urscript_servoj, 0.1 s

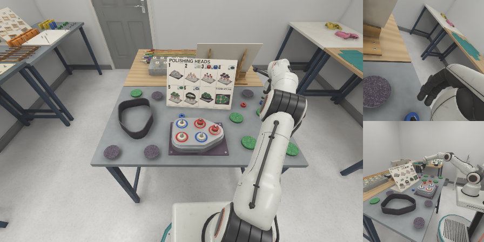R joints 28 57 50 -31 46 20, 803 -424 54, 0 1 -100, 66 -75 -1, 45, tips 21 33 176, 33 100 178, 9 100 178, -14 57 94, -30 56 84. Torso joints 528. Base. Camera 21 152 713, 66 -2 -75, -3 -100 0
servoj([0.4884, 0.9939, 0.8697, -0.5450, 0.8085, 0.3472])
rq_move(170)
set_thumb([0.021, 0.033, 0.176])
set_index([0.033, 0.100, 0.178])
set_middle([0.009, 0.100, 0.178])
set_ring([-0.014, 0.057, 0.094])
set_little([-0.030, 0.056, 0.084])
set_torso([0.528])
set_base([0.000, 0.000, 0.0000])

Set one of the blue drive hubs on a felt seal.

servoj([0.4856, 0.9895, 0.8761, -0.5478, 0.8072, 0.3523])
rq_move(171)
set_thumb([0.021, 0.033, 0.177])
set_base([0.000, 0.000, 0.0001])
